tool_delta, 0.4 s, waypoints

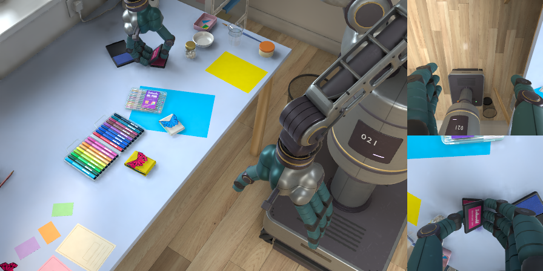R -181 1229 1364, 20 98 -3, -97 20 15, 43, tips 0 -35 230, 37 37 234, 0 36 234, -37 36 234. L 207 1019 555, 0 100 0, -83 0 56, 202, tips 0 120 232, 37 -117 234, 0 -117 234, -37 -117 234. Camera 2005, 1 79 61, 100 -1 0

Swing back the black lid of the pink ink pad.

R500503495495500500498t500499501i500498500m500498500r500498500 L500501500
